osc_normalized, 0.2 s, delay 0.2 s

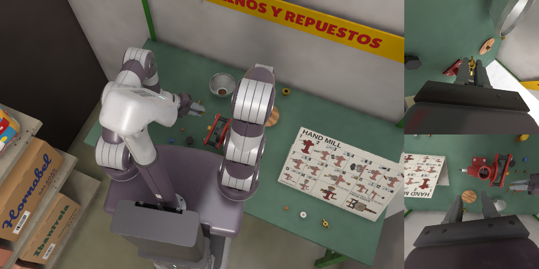R 312 -212 381, 0 0 -100, 0 100 0, 43. L 417 11 124, 18 -74 -65, 54 -47 70, 17. Base. Camera -288 -184 1515, 39 11 -91, 18 -98 -4

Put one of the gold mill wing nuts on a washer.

[0.000, 0.000, 0.000, 0.000, 0.000, 0.000, 0.10, -0.037, -0.047, 0.055, -0.226, -0.219, -0.297, 1.00, 0.000, 0.000, 0.000]
